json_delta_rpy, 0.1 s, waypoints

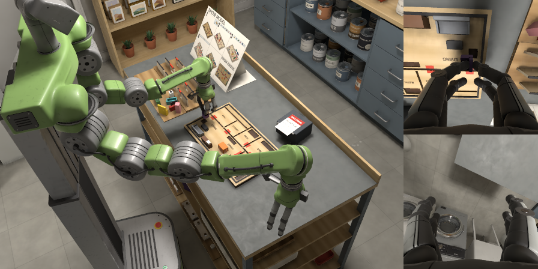R 623 -466 298, 0 0 -100, 76 64 0, 126, tips 18 -74 147, 18 74 147, -18 74 147, -18 -74 147. L 522 275 92, 0 0 -100, -33 94 0, 2, tips 18 9 147, 18 -9 147, -18 -15 147, -18 15 147. Base. Camera 327 -1055 1353, 8 68 -73, 97 -21 -10

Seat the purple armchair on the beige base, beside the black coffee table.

{"right": {"position": {"x": -0.2, "y": 0.1, "z": 0.3}, "rotation": {"roll": -0.3, "pitch": -0.1, "yaw": 0.5}}, "left": {"position": {"x": -10.7, "y": 12.1, "z": -26.4}, "rotation": {"roll": 0.0, "pitch": 0.2, "yaw": 0.0}, "grip": 0.00, "thumb": {"thumb_x": 0.0, "thumb_y": -8.6, "thumb_z": -3.8}, "index": {"index_x": 0.0, "index_y": 12.8, "index_z": -5.8}, "middle": {"middle_x": 0.0, "middle_y": 0.5, "middle_z": 0.0}, "ring": {"ring_x": 0.0, "ring_y": -0.5, "ring_z": 0.0}}, "base": {"forward": 0.5, "left": 0.1, "turn_left": 0.0}}
